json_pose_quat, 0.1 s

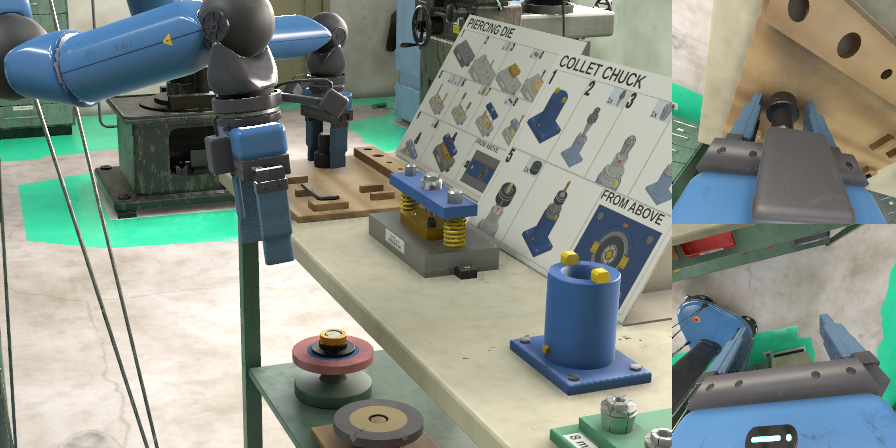R 574 -283 139, 13 -1 -99, 64 -76 9, 94. L 286 554 16, 0 -1 -100, 86 -51 0, 60. Base. Camera 1061 -1270 489, -37 88 -29, 92 38 0
{"right": {"position": [0.574, -0.283, 0.139], "rotation": [0.026, 0.937, 0.344, 0.058], "gripper": 0.094}, "left": {"position": [0.286, 0.554, 0.016], "rotation": [0.002, 0.870, 0.493, -0.003], "gripper": 0.060}, "base": [0.000, 0.000, 0.000]}

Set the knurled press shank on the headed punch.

{"left": {"gripper": 0.020}}
